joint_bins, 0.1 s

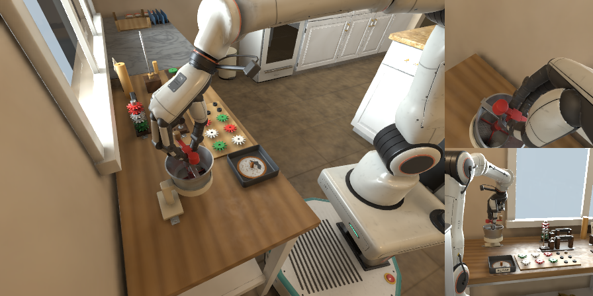R joints 18 7 95 12 62 -68, 641 -77 1042, -2 1 -100, 93 37 -2, 16, tips 21 48 176, 33 85 177, 9 86 177, -14 60 80, -31 59 72. Torso joints 416. Camera 623 316 1414, -13 -71 -70, -98 19 -1

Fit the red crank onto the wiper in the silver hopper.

128 128 128 128 128 128 1 128 128 128 128 128 128 128 128 128 129 129 127 128 128 128 128
